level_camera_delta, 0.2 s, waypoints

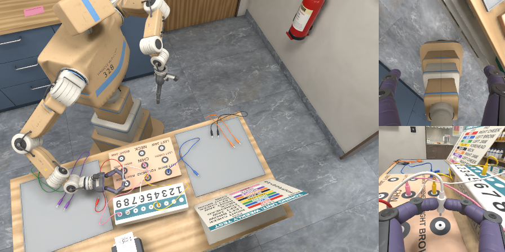R -254 1232 373, 99 12 11, 11 0 -99, 6, tips 0 -12 129, 0 10 130. L -98 1123 820, 0 100 0, -26 0 -97, 126, tips 0 75 146, 0 -74 147. Base. Camera 1310, 3 88 48, 100 -3 0

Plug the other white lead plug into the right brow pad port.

R500504500500500502494t500505497i500492496 L500500500 B500500500
